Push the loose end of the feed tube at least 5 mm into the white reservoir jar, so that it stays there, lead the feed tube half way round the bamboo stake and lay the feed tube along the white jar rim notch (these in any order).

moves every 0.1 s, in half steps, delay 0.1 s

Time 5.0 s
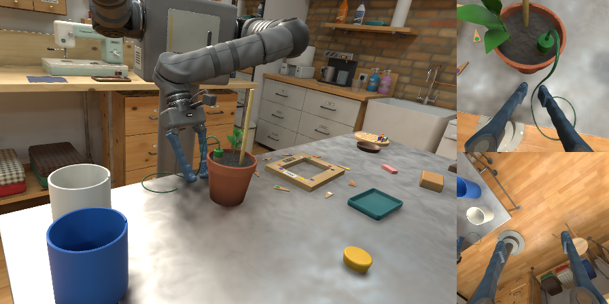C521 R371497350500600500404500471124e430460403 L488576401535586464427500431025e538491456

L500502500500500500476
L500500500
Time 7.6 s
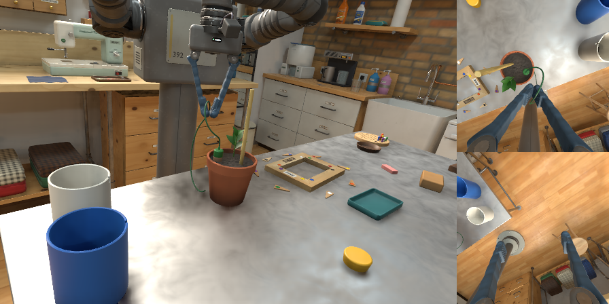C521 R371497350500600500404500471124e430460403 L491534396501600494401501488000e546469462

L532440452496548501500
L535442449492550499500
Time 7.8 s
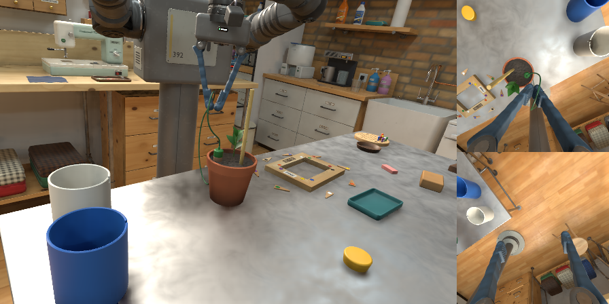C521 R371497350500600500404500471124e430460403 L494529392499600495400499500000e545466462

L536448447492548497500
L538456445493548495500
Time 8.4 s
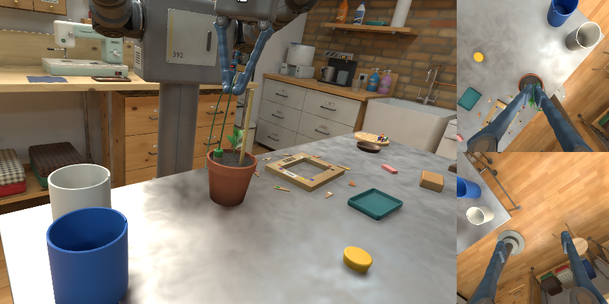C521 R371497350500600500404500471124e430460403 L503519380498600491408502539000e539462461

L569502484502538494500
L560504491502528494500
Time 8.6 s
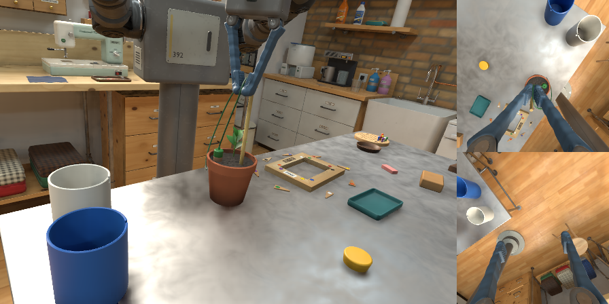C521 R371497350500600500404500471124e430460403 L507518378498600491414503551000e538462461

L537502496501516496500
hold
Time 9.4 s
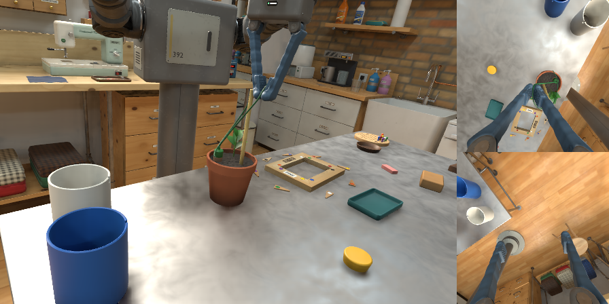C521 R371497350500600500404500471124e430460403 L515519376499600492421504561000e539463461

L529532521508496501500
L545552535513490500500
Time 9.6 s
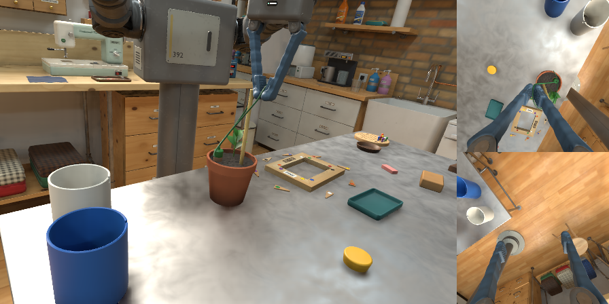C521 R371497350500600500404500471124e430460403 L515519377499600493421504561000e539463461

L553562544515484501500
L551566554515474499500
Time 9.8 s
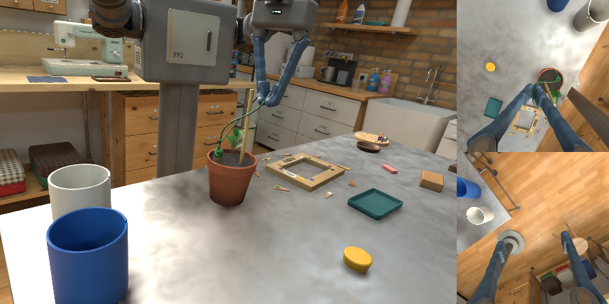C521 R371497350500600500404500471124e430460403 L519523379499600496420502560000e542464462

L542560561515466499500
L525548568511460498500
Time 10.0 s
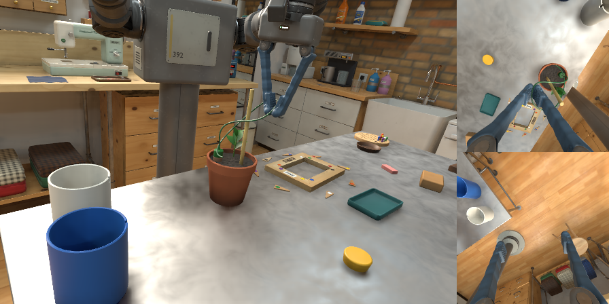C521 R371497350500600500404500471124e430460403 L523528383500600499417500555000e547466463

L508536573509454499500
L493524574505452498500
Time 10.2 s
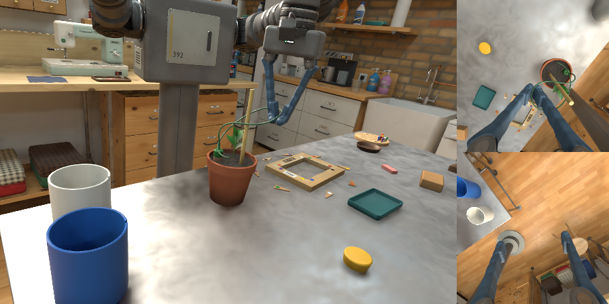C521 R371497350500600500404500471124e430460403 L526532388500600503411499546000e552467465

L485516573504450499500e558510533
L475510572503450499500
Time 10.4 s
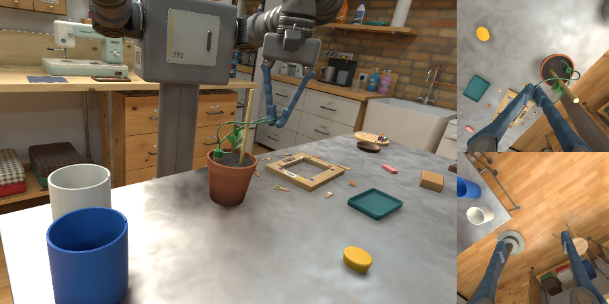C521 R371497350500600500404500471124e430460403 L526535393500600504406499534000e557467468

L467506569503450499500
L455504569501450498500
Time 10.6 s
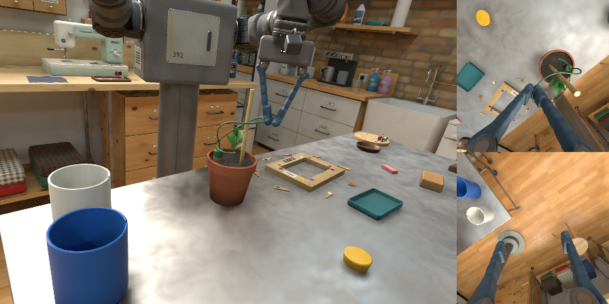C521 R371497350500600500404500471124e430460403 L524536399500600505402499521000e562468470

L445502568501448498500
L438500561501448498500
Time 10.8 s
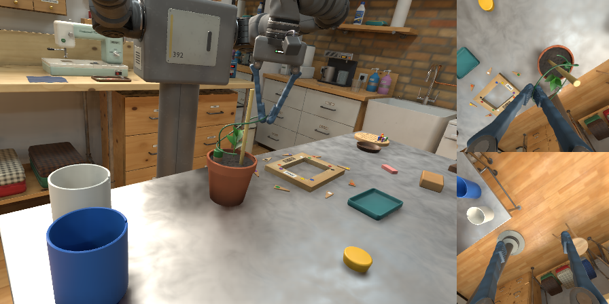C521 R371497350500600500404500471124e430460403 L521536404500600505400500508000e565469472

L437500552499448497500
L444500533499450497500
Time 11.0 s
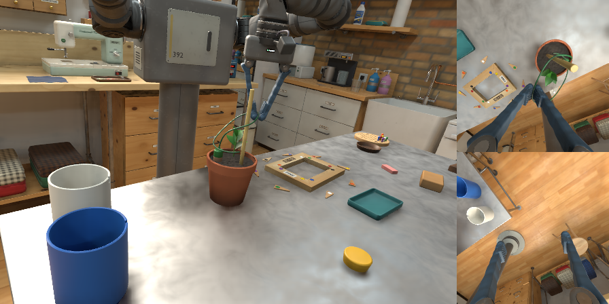C521 R371497350500600500404500471124e430460403 L516536410500600504400500494000e566469473

L452500515499450497500
L460500499498450499500
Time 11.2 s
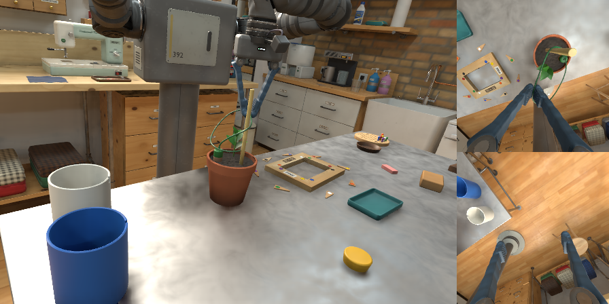C521 R371497350500600500404500471124e430460403 L512536413500600504402501480000e566469473

L464502487497450501500
L467502480497450501500
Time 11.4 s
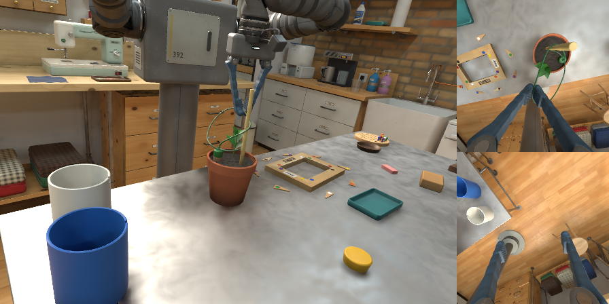C521 R371497350500600500404500471124e430460403 L508536413501600503406502467000e565470472

L466504476497450503500
L465504473495450502500
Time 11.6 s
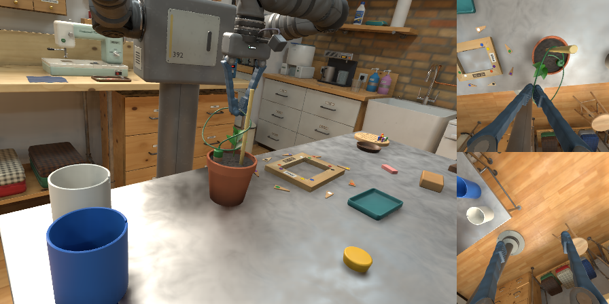C521 R371497350500600500404500471124e430460403 L506536412500600502411501454000e564471471

L464506470494450504500
L462506470494450504500
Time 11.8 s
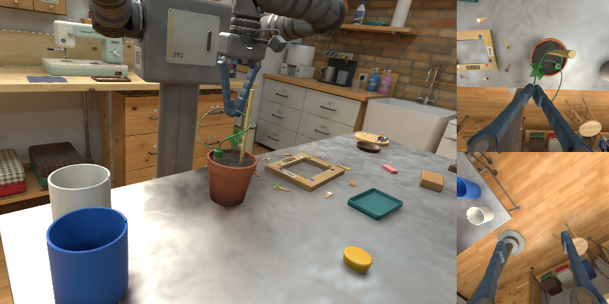C521 R371497350500600500404500471124e430460403 L503537410499600502418500442000e562472469

L461508467494450506500
L459506465494450506500
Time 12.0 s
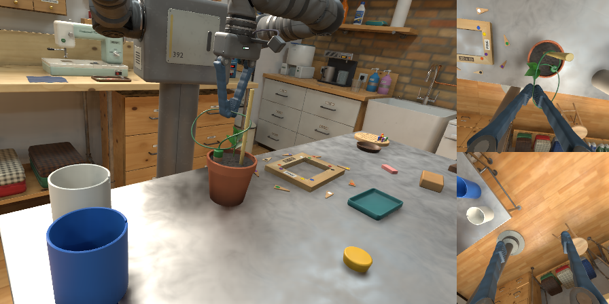C521 R371497350500600500404500471124e430460403 L500537408498600500427498432000e560474468

L458506462493450508500
L458506462495452509500
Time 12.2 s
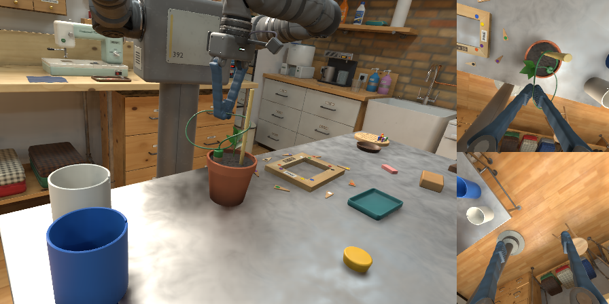C521 R371497350500600500404500471124e430460403 L497537405496600498437496422000e558476466

L457508460494452511500e471534479
L456506457494452511500
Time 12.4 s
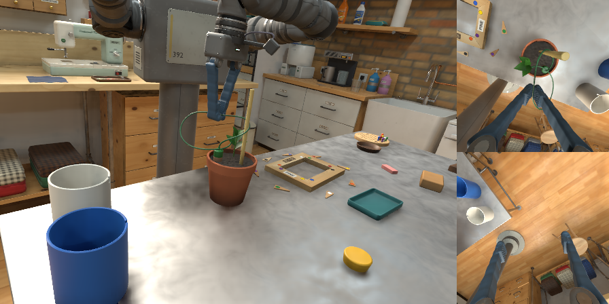C521 R371497350500600500404500471124e430460403 L494538402494600496448493415000e556477464

L454508456494450513500
L454506454494450513500
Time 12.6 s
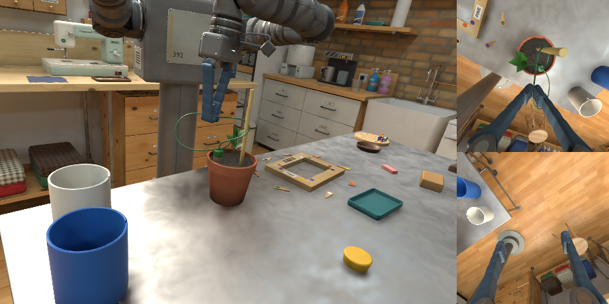C521 R371497350500600500404500471124e430460403 L490539399492599493460491409000e553480463

L453508454493452514500
L452506449493452514500
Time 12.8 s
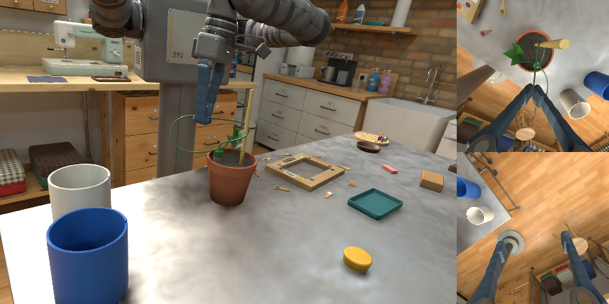C521 R371497350500600500404500471124e430460403 L487539395490599491473488404000e551482461

L450506449494454517500
L450504444494454517500
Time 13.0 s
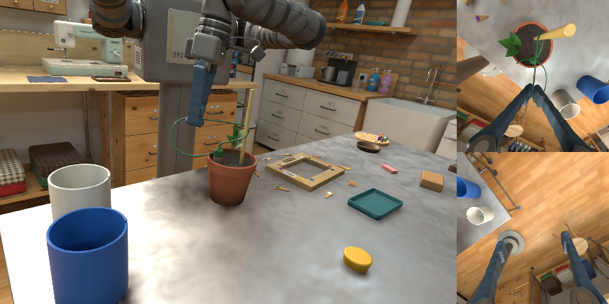C521 R371497350500600500404500471124e430460403 L483540392488598488486486402000e548485460

L448504442493454519500
L446502437491454520500
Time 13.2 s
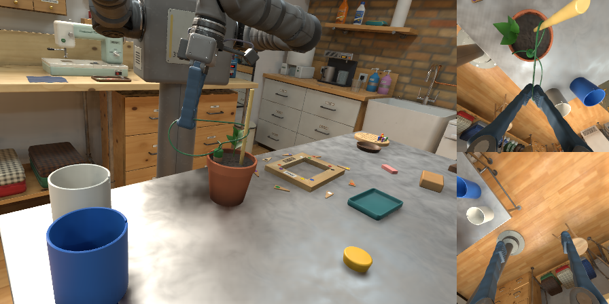C521 R371497350500600500404500471124e430460403 L479540387485598485500484401000e544487458

L445496432490456522500
L447486427488458523500
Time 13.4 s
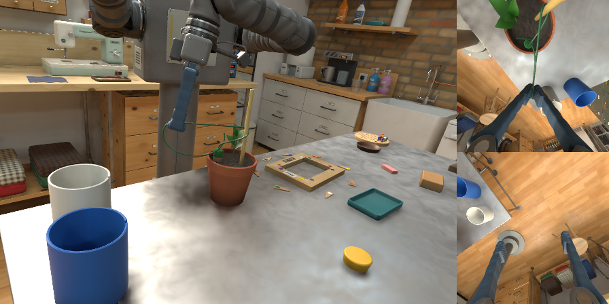C521 R371497350500600500404500471124e430460403 L476540384483597482510484402000e541489457

L450476423486462523500
L457468422486468523500
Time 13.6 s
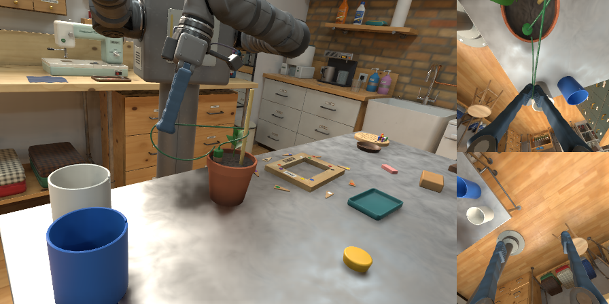C521 R371497350500600500404500471124e430460403 L471540377479595476525482405000e537491456

L463464424484472522500
L468462427485476520500
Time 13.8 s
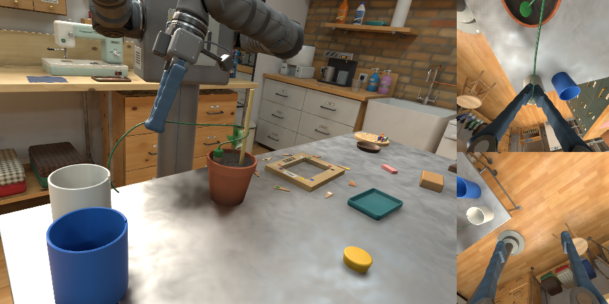C521 R371497350500600500404500471124e430460403 L467537371476593471536481409000e533492455

L471462431485480518500
L476466441486484516500
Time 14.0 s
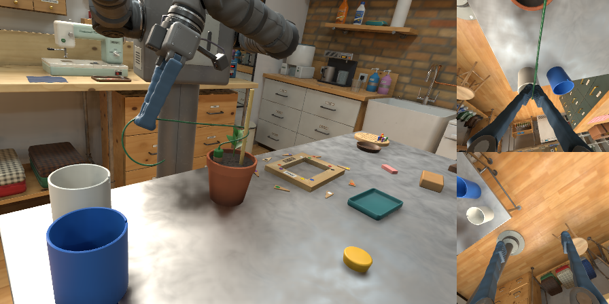C521 R371497350500600500404500471124e430460403 L464534365473590466543479412000e529492454

L480474453489488513500
L487484470
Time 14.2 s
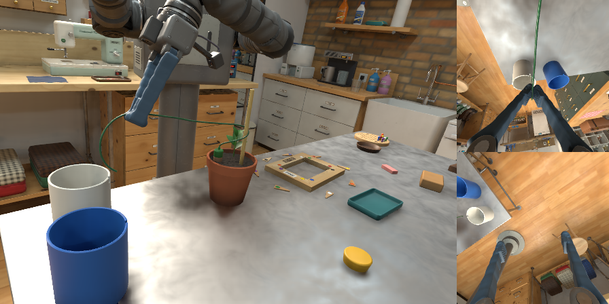C521 R371497350500600500404500471124e430460403 L462532360470587461548479415000e526492454

hold
L498496493
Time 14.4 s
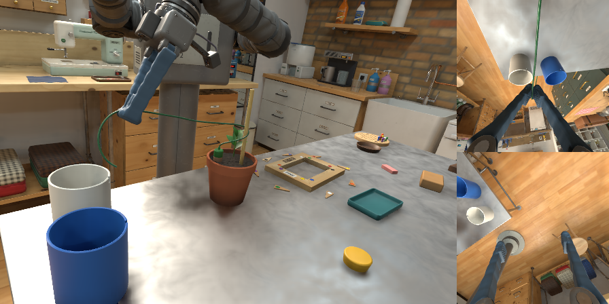C521 R371497350500600500404500471124e430460403 L461530357469586459551478417000e524492453

L501498498497498501500
hold
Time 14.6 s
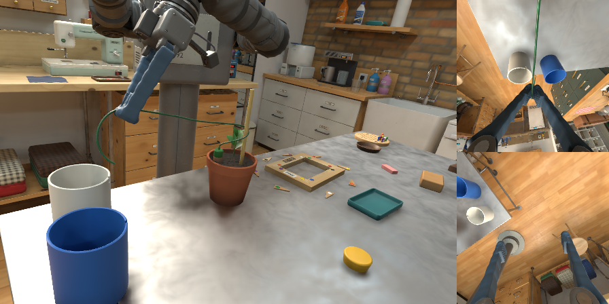C521 R371497350500600500404500471124e430460403 L460530356469585458551478417000e523492453

L500500500
hold
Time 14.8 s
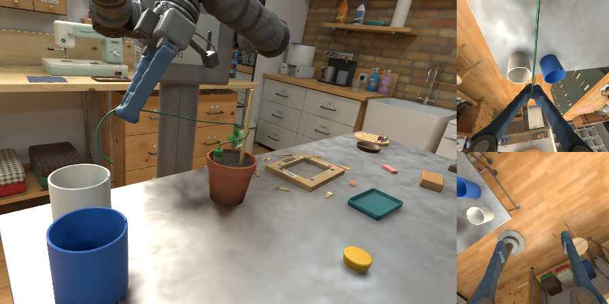C521 R371497350500600500404500471124e430460403 L460529356469585457552478418000e524492453

hold
hold
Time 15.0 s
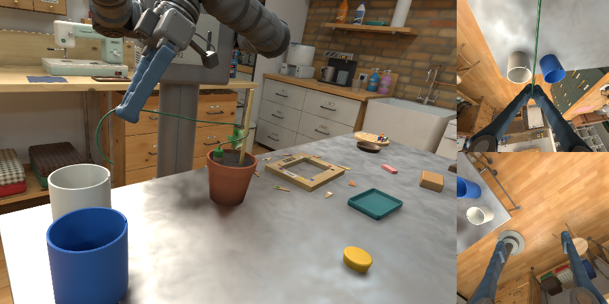C521 R371497350500600500404500471124e430460403 L460529356469585457552478418000e524492453

L485508512502502501500
L469518521501502503500
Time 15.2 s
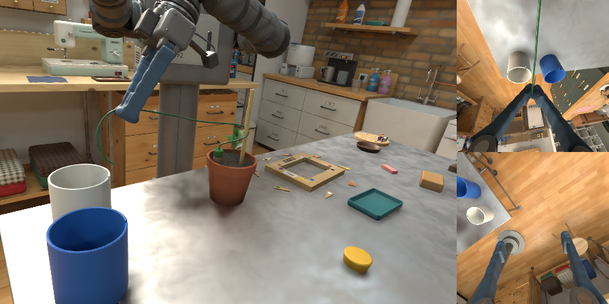C521 R371497350500600500404500471124e430460403 L460529356469585457552478418000e524492453

L459534526501506503500
L462548523501508504500
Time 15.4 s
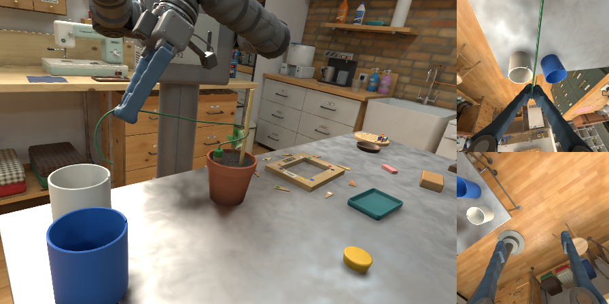C521 R371497350500600500404500471124e430460403 L459530358468585458552478417000e524493453

L474560514499512502500
L483568507497516501500
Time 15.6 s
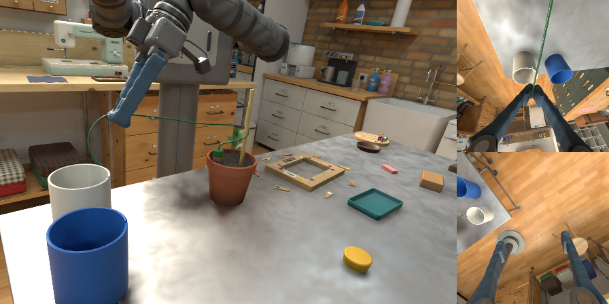C521 R371497350500600500404500471124e430460403 L455533359467585458551479416000e524496454

L494570500495520496500
L499570497492522493500
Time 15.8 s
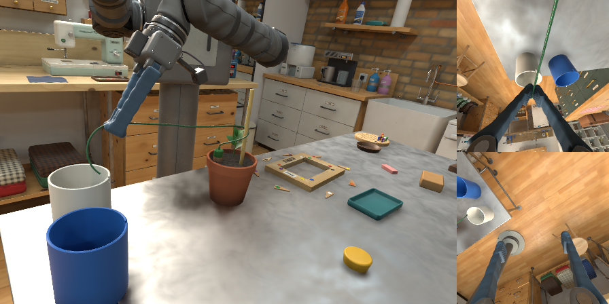C521 R371497350500600500404500471124e430460403 L454539360465584459547478415000e524499454

L507566492491524490500
L513560488489524490500
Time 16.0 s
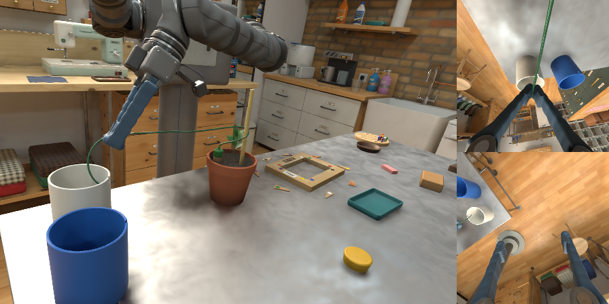C521 R371497350500600500404500471124e430460403 L454544360464584460542476412000e524502454

L521550482491522490500
L524538481491520490500
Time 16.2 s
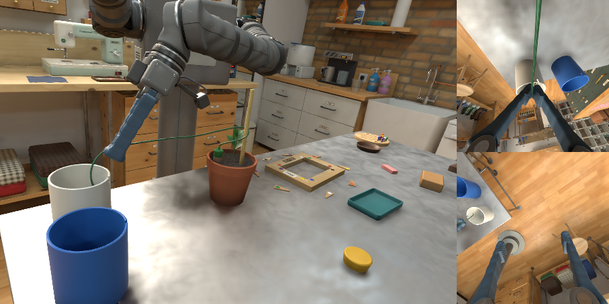C521 R371497350500600500404500471124e430460403 L454549359463584460535473411000e524505454

L528526480493516491500
L526518481492514493500
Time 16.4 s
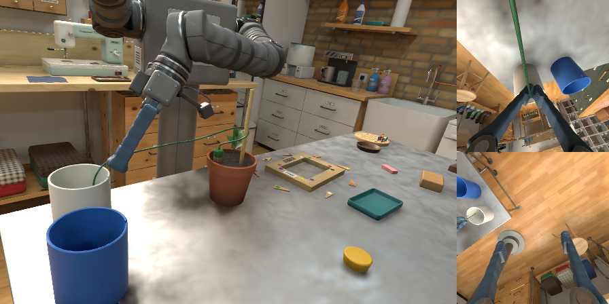C521 R371497350500600500404500471124e430460403 L456553358463584460529470409000e524506455

L520512486496510494500
L513506492
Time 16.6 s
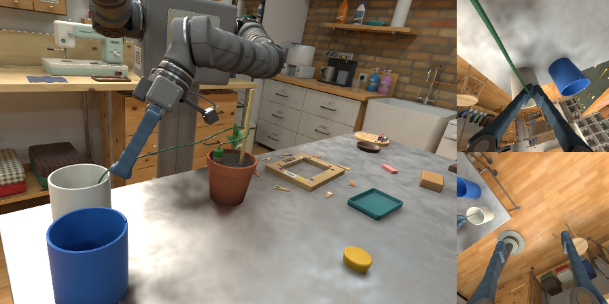C521 R371497350500600500404500471124e430460403 L458554356463584460525467409000e524506455

hold
L503500499
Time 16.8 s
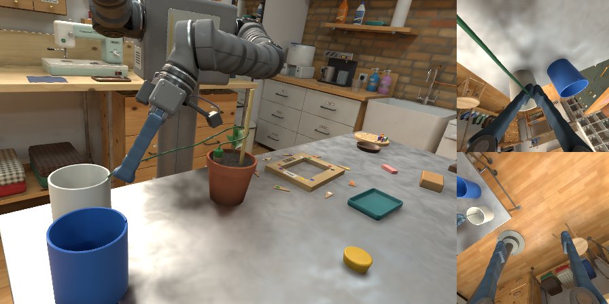C521 R371497350500600500404500471124e430460403 L459555356463584460523466409000e523506455

hold
hold
hold
